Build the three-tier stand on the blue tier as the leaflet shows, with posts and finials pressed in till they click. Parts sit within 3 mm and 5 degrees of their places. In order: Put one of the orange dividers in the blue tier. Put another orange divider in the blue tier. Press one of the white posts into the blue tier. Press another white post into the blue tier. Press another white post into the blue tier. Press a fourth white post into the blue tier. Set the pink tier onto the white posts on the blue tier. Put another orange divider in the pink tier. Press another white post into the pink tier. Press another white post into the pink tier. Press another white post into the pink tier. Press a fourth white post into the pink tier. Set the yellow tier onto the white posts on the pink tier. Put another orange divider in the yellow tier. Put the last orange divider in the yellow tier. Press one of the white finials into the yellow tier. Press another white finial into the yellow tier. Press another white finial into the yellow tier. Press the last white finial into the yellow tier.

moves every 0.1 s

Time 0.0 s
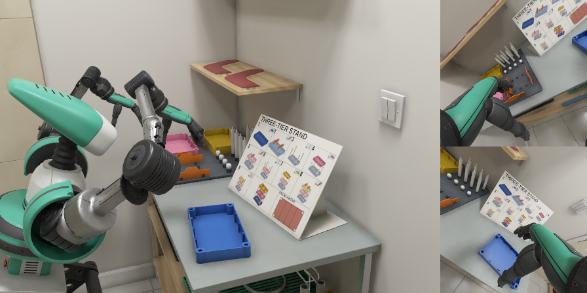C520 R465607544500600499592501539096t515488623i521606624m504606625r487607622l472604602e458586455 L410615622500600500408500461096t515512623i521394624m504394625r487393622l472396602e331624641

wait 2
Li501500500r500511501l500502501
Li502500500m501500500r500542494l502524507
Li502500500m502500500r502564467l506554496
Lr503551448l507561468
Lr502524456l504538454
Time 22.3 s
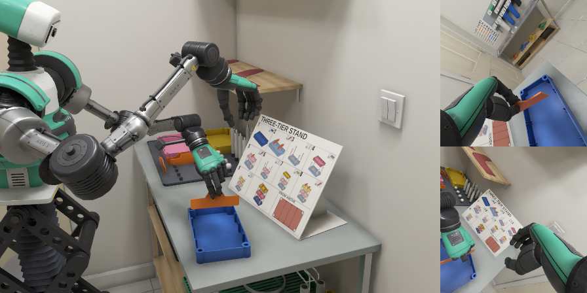C520 R505576502510599511566485573030t515525624i521569625m504569625r488570622l472572609e433574428 L488636523527596497467512594000t515461624i524449626m506446625r490457556l478458551e412610606

L506541466504502497500
L505532474503501497500
L503522483502501498500
L502510492
hold
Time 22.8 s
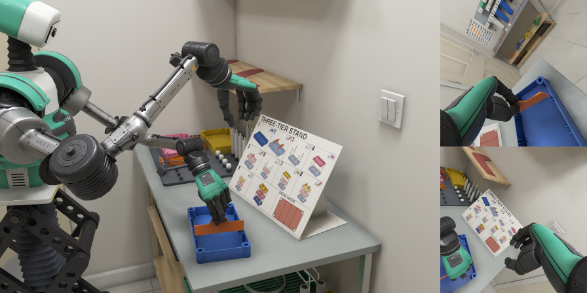C520 R505576502510599511566485573030t515525624i521569625m504569625r488570622l472572609e433574428 L490650512530595501470508595000t515461624i524449626m506446625r490457556l478458551e414612595

L500500500
hold
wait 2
L499499501501500498500
L499499502501500496500
L498500502500500494500
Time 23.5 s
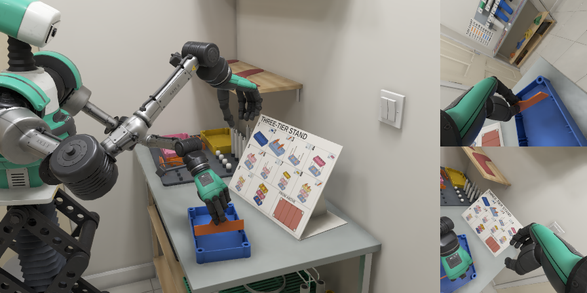C520 R505576502510599511566485573030t515525624i521569625m504569625r488570622l472572609e433574428 L490650512533594502470508595000t515461624i524449626m506446625r490457556l478458551e413613596

L498501502500500494500
L499503501
L500505500500501498500
L499507500
R500500500 L499506500500500500500
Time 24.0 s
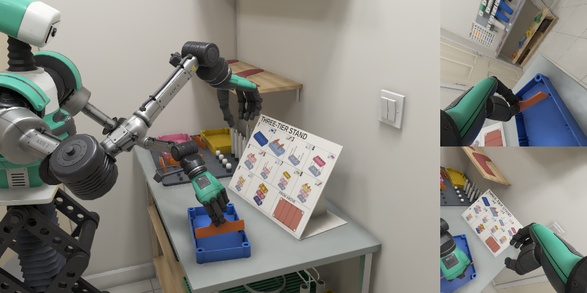C520 R505576502510599511566485573030t515525624i521569625m504569625r488570622l472572609e433574428 L490652512538592501472510595000t515461624i524449626m506446625r490457556l478458551e411614597

L498504500
L497502500
L498502500500500501500
L500503500500500502500
L501504500499500503500
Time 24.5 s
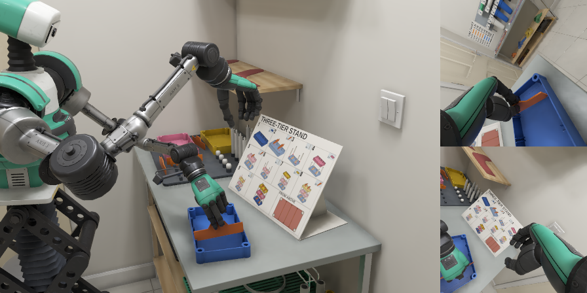C520 R505576502510599511566485573030t515525624i521569625m504569625r488570622l472572609e433574428 L489654512537593502471510595000t515461624i524449626m506446625r490457556l478458551e411615597

L501505500499500504500
L502505500
L502506500500500503500
L502508501
L501510501500500502500
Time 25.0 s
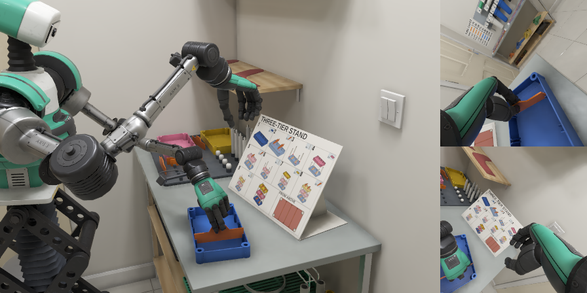C520 R505576502510599511566485573030t515525624i521569625m504569625r488570622l472572609e433574428 L490657513532595501471509595000t515461624i524449626m506446625r490457556l478458551e411614595

L500512500
L500511500
hold
L500502500
hold
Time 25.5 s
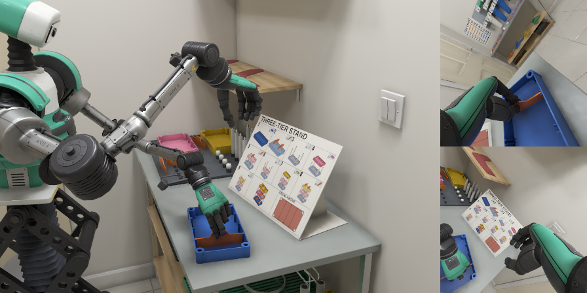C520 R505576502510599511566485573030t515525624i521569625m504569625r488570622l472572609e433574428 L490661512531595501471509595000t515461624i524449626m506446625r490457556l478458551e411615594

hold
L500499500t502491497i500501500m500503499
L500498501t501497499m500501500
Lt500501500i500499500m500499500
Lt500502500
Lt500502500i500498500m500498499
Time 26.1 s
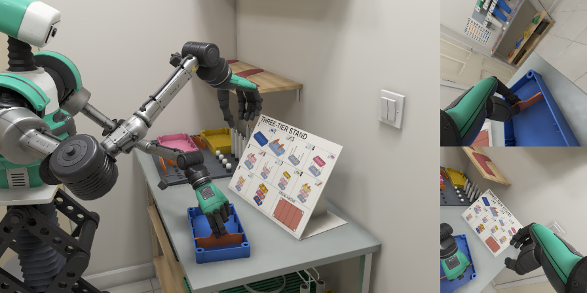C520 R505576502510599511566485573030t515525624i521569625m504569625r488570622l472572609e433574428 L490661513531595501471509595001t515463625i524449626m506445625r490457556l478458551e411615595

Lt500502500i500495501m500497500
Lt501505499i501491501m500494500r500501501l500501501
Lt501507499i501485499m500493500r500501502l500500503
L499499500t500505500i500487499m500496500r500502506l500501504
L499496499t500502500i500492499r500501504l501502506
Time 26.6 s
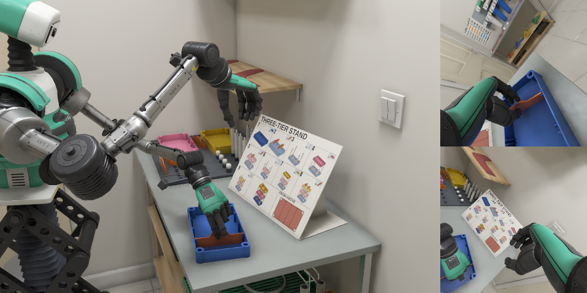C520 R505576502510599511566485573030t515525624i521569625m504569625r488570622l472572609e433574428 L490661513531595501471509595017t515470624i524439626m506437625r490458558l478458553e411615595

L497492499i500498500r500501506
L495482500t500499500i500501500r500501505l501501502
L492473502499499500500r500501503l500500502
L490464509499497500500r500500502
L489459517499495501500
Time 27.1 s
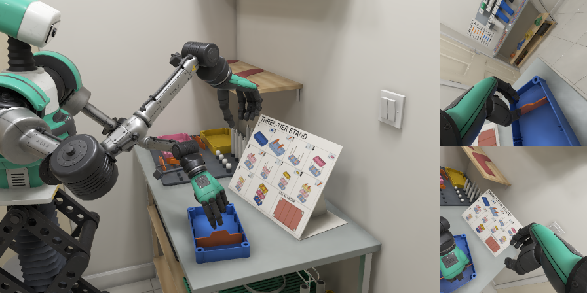C520 R505576502510599511566485573030t515525624i521569625m504569625r488570622l472572609e433574428 L488653513531595500470510595017t515469624i524437626m506437625r490460565l478460558e411614599

L489455525499493501500
L489454530499491502500l501501501
L489454532499490502500
L489455533499490502500
L487460536499489502500
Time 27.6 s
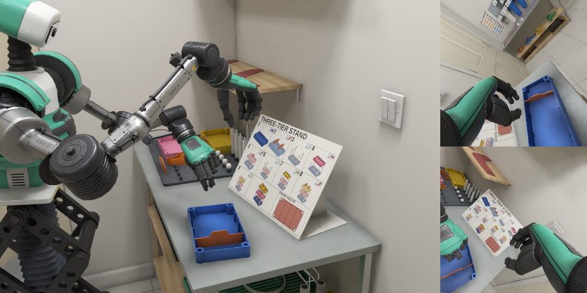C520 R505576502510599511566485573030t515525624i521569625m504569625r488570622l472572609e433574428 L482630526530595502457511589017t515469624i524437626m506437625r490460566l479461560e408611611

L486469540498488503500
L484482546498486503500
L482492552498484504500
L481498555498484504500
L481500556498484503500
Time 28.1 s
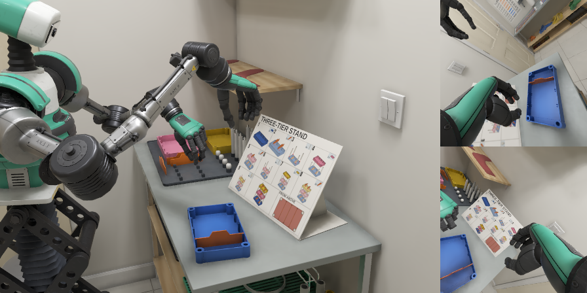C520 R505576502510599511566485573030t515525624i521569625m504569625r488570622l472572609e433574428 L472618552524597505434513574017t515469624i524437626m506437625r490460566l479461560e397609627

L481501556498483503500
L480500555498483504500e459482536
L480500555498483504500
L481501556498483503500
L481501557498483503500
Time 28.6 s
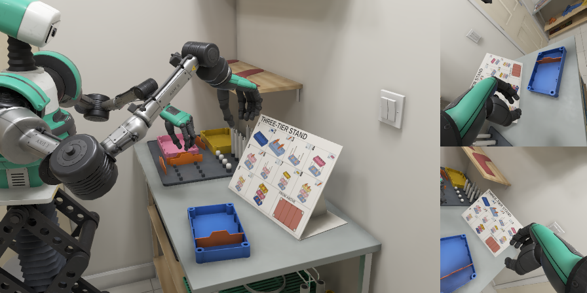C520 R505576502510599511566485573030t515525624i521569625m504569625r488570622l472572609e433574428 L462619580518598506415512551017t515469624i524437626m506437625r490460566l479461560e374599645

L481500554498484503500
L485499543498487502500
L489500532499490502500
L491500526499492502500e479478505
L491500526499492502500e478508496
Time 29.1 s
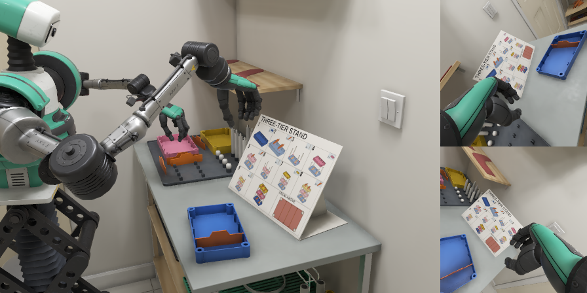C520 R505576502510599511566485573030t515525624i521569625m504569625r488570622l472572609e433574428 L454619600513599506406510532017t515469624i524437626m506437625r490460566l479461560e356579654

L486500536498489502500
L481500549498486503500
L478501557498483504500
L478502557498483504500
L480505554499484503500
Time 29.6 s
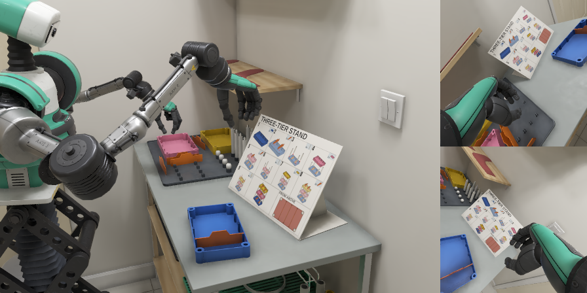C520 R505576502510599511566485573030t515525624i521569625m504569625r488570622l472572609e433574428 L446619623508600503401508508017t515469624i524437626m506437625r490460566l479461560e339596644

L481511550499485503500
L484522544499486503500e482510485
L485534539498488503500e484508486
L487542535499489503500
L487546533499490502500
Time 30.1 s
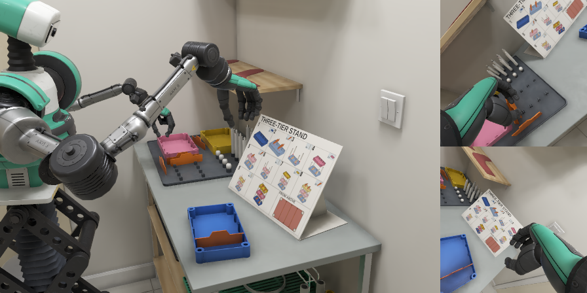C520 R505576502510599511566485573030t515525624i521569625m504569625r488570622l472572609e433574428 L438629644503600501401503486017t515469624i524437626m506437625r490460566l479461560e330602636

L489545530499491502500
L489544528499491502500
L491534523500493501500
L494523516500495500500
L497511508
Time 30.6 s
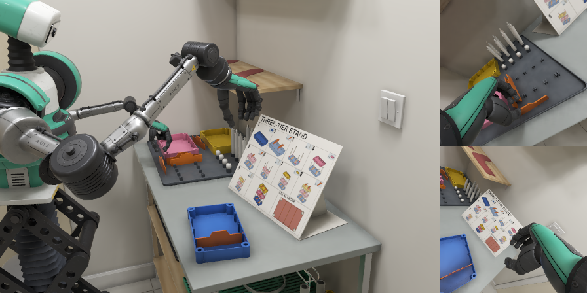C520 R505576502510599511566485573030t515525624i521569625m504569625r488570622l472572609e433574428 L433650658500600500404500472017t515469624i524437626m506437625r490460566l479461560e327606631

L499504502
hold
hold
L500499500
hold
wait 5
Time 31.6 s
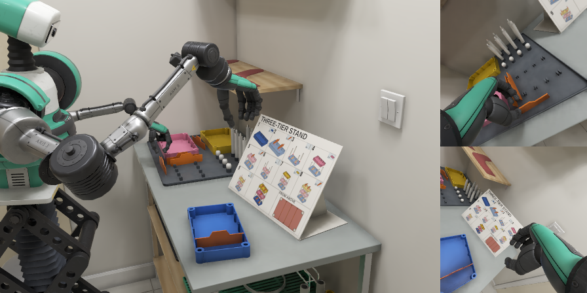C520 R505576502510599511566485573030t515525624i521569625m504569625r488570622l472572609e433574428 L432652659501600500404500470017t515469624i524437626m506437625r490460566l479461560e327606631

L501501498
L501504497
L501509496
L501514496
L500517498
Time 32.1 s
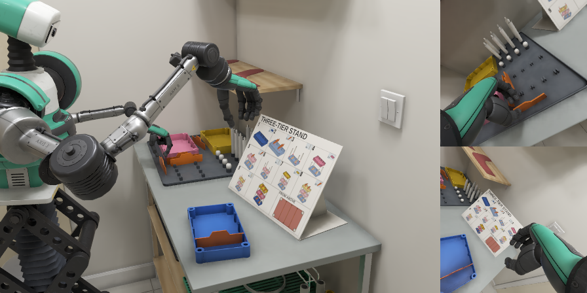C520 R505576502510599511566485573030t515525624i521569625m504569625r488570622l472572609e433574428 L433656657500600500404500470017t515469624i524437626m506437625r490460566l479461560e327607630

L500517499
L500513500
L500508500
L500504500
hold
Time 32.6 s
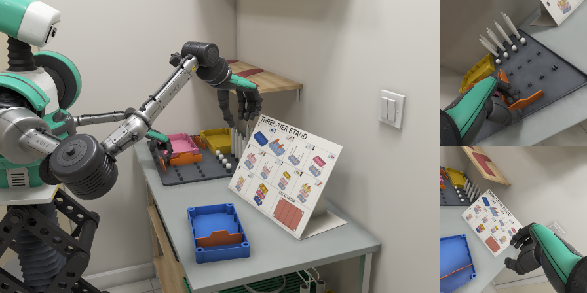C520 R505576502510599511566485573030t515525624i521569625m504569625r488570622l472572609e433574428 L433661657501600500404500470017t515469624i524437626m506437625r490460566l479461560e328609629

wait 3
L499500500t500496500i500506500m501504500
hold
Lt500496500i500506499m500504500
Lt500496500i500506499m500504500
Lt500496500i500505500m500504500
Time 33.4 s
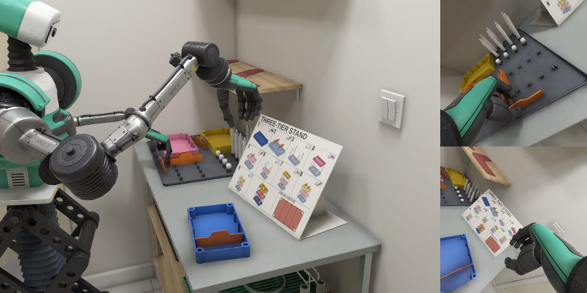C520 R505576502510599511566485573030t515525624i521569625m504569625r488570622l472572609e433574428 L433661657501600500404500470007t515465624i524444625m506442625r490460566l479461560e327609629

Lt500496500m500504500
Lt500496500i500504500m500505500
Lt500501500i500501500m500505500
Lt500497499i499503499m500500499
Lt501491497i499504498m499501498r500500498l500499498
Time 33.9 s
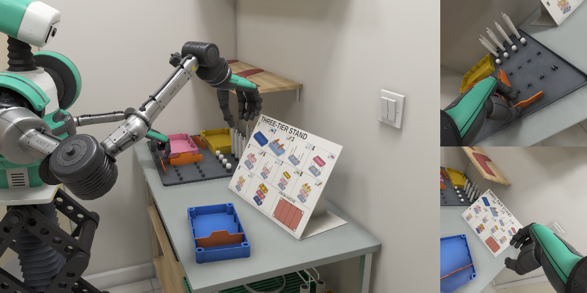C520 R505576502510599511566485573030t515525624i521569625m504569625r488570622l472572609e433574428 L433661657501600500404501470001t515464625i524448626m507448625r490460566l479461560e327609629

Lt501488496i499504498r500500497l501500497
Lm500503498l501500497
Li499505498m500504498r500500497l501499497
Lm500505498r500500497l501500497
Ll500500498
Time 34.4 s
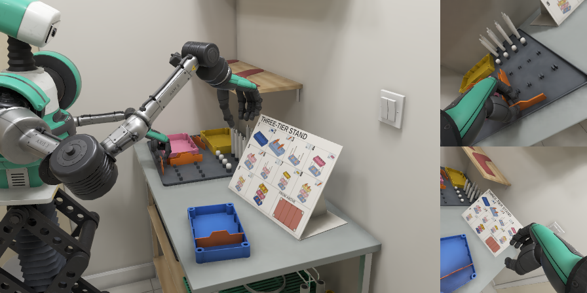C520 R505576502510599511566485573030t515525624i521569625m504569625r488570622l472572609e433574428 L433661657501600500404500470000t515461624i524448625m506446625r490460562l479460555e327609629

Lr500500497l500500498
hold
L500498500r500499497l500499498
L500496500
L500492500
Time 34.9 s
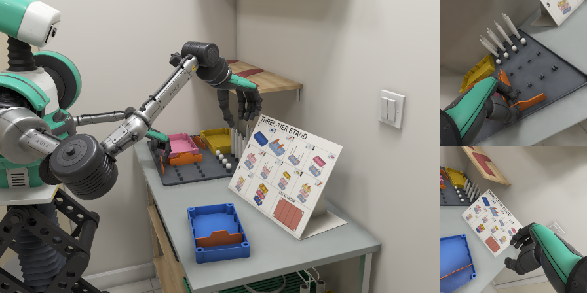C520 R505576502510599511566485573030t515525624i521569625m504569625r488570622l472572609e433574428 L433660657501600500404500470000t515461624i524448625m506446625r490459558l478460552e327609629

L501487500r500499499l500499499
L501481500
L501476500
L502474495500502500500i498505498r500499499l500499499
L506474486500506499500e501491509
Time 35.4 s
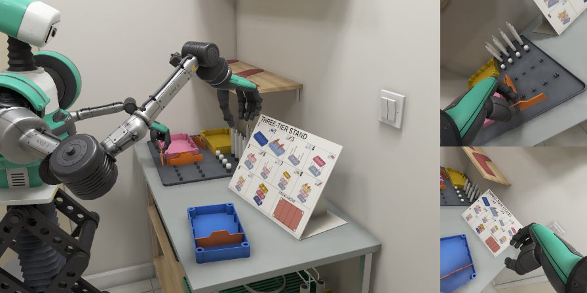C520 R505576502510599511566485573030t515525624i521569625m504569625r488570622l472572609e433574428 L434649656501600500404501472000t515461624i524448625m506446625r490458557l478458551e327607631

L512475475499510499500e505491511
L517477465499514500500
L521481457500518500500
L522487453500519500500
L522492451499520499500
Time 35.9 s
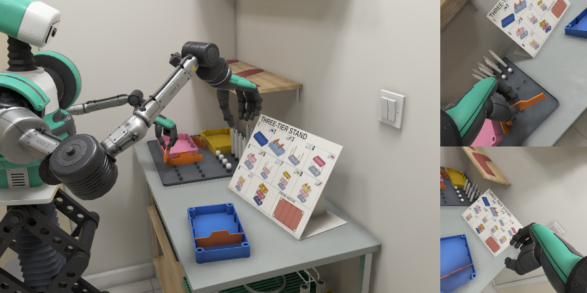C520 R505576502510599511566485573030t515525624i521569625m504569625r488570622l472572609e433574428 L443640636501600500400501500000t515461624i524448625m506446625r490458556l478458551e333602638

L523496450499520499500
L524498450499520499500
L524499450499520499500
L523499450499520498500
L523499449499520499500
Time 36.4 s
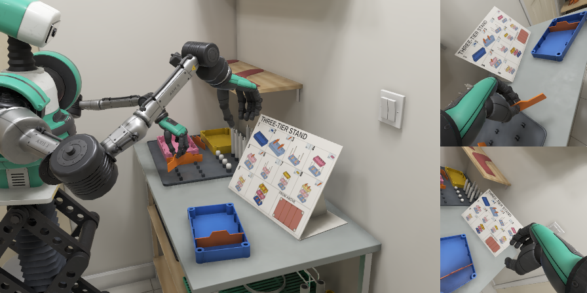C520 R505576502510599511566485573030t515525624i521569625m504569625r488570622l472572609e433574428 L454640611502600499406502535000t515461624i524448625m506446625r490458556l478458551e349598646

L523499449499520499500e541514496
L523499449498520499500e542524486
L523500448498520498500e542527480
L524499449499520498500e544524477
L523499449499520499500
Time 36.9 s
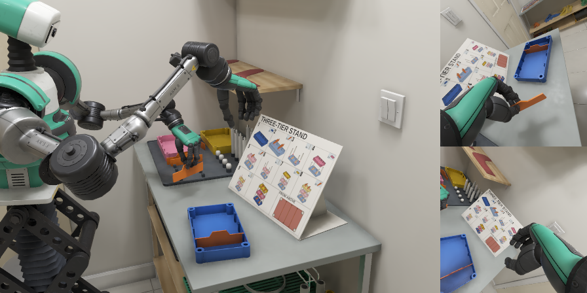C520 R505576502510599511566485573030t515525624i521569625m504569625r488570622l472572609e433574428 L466640585502600498424503565000t515461624i524448625m506446625r490458556l478458551e371608640

L523499449499520499500
L522500449499520499500
L522500449499520499500
L521502450499520499500
L521508451499519499500
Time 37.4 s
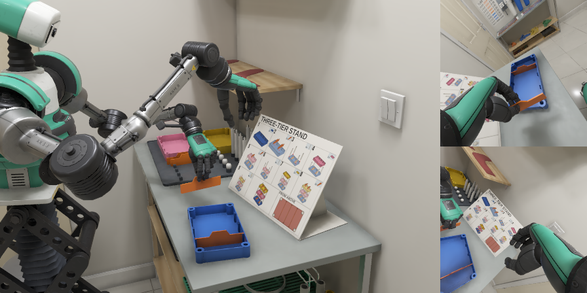C520 R505576502510599511566485573030t515525624i521569625m504569625r488570622l472572609e433574428 L478641560501600496452504587000t515461624i524448625m506446625r490458556l478458551e395613624

L520514454499518499500
L519519456499517499500
L515518463499514499500
L511514474499510499500
L506508486499506499500
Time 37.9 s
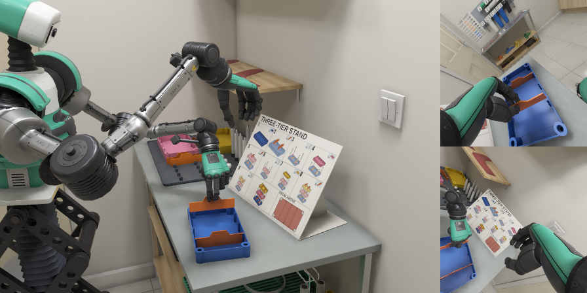C520 R505576501510599511566485573030t515525624i521569625m504569625r488570622l472572609e433574428 L486649542501600496475504597000t515461624i524448625m506446625r490458556l478458551e409612607

L502504494
hold
hold
hold
hold
L500500501500500498500
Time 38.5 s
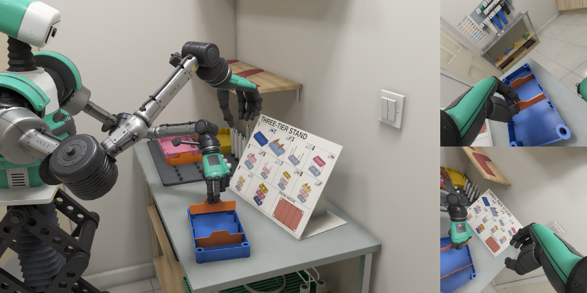C520 R505576502510599511566485573030t515525624i521569625m504569625r488570622l472572609e433574428 L486649541501600495476505597000t515461624i524448625m506446625r490458556l478458551e410612606

L499500502501500497500
L498501503501500497500
L498501504501500496500
L499502504501500496500
L499502503501500496500
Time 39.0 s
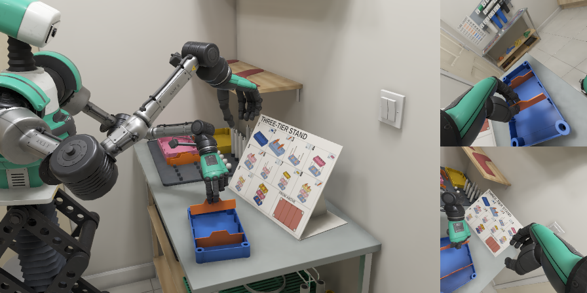C520 R505576502510599511566485573030t515525624i521569625m504569625r488570622l472572609e433574428 L486650542507600497476505597000t515461624i524448625m506446625r490458556l478458551e408613608

L499504502
L499506501
L499507501500500499500
L499507500
L498505500
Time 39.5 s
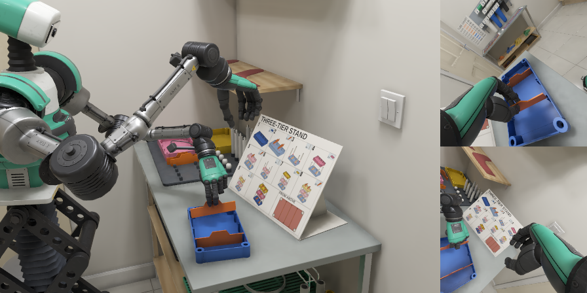C520 R505576502510599511566485573030t515525624i521569625m504569625r488570622l472572609e433574428 L486653543510599497476505597000t515461624i524448625m506446625r490458556l478458551e406614609

L497503499
L498502499500500501500
L500503500500500502500
L501504500500500503500t502491497r499499499
L501505500499500504500
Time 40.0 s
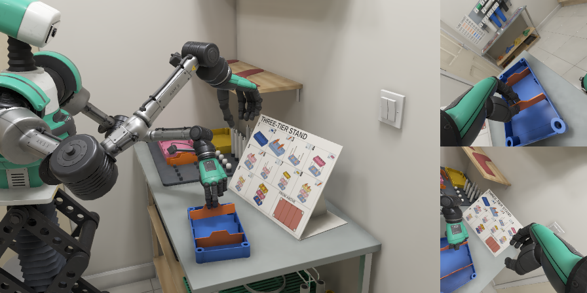C520 R505576502510599511566485573030t515525624i521569625m504569625r488570622l472572609e433574428 L485655543508600497476505597000t515461624i524448625m506446625r490457556l478458551e406615608

L501506500499500504500
L502506501499500503500
L502508500500500502500
L501511500
L500512500
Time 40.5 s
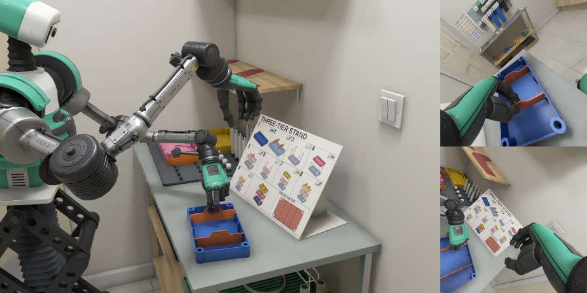C520 R505576502510599511566485573030t515525624i521569625m504569625r488570622l472572609e433574428 L486659543503600496476504597000t515461624i524448625m506446625r490457556l478458551e407614606

L500511501
hold
L500502500
hold
hold
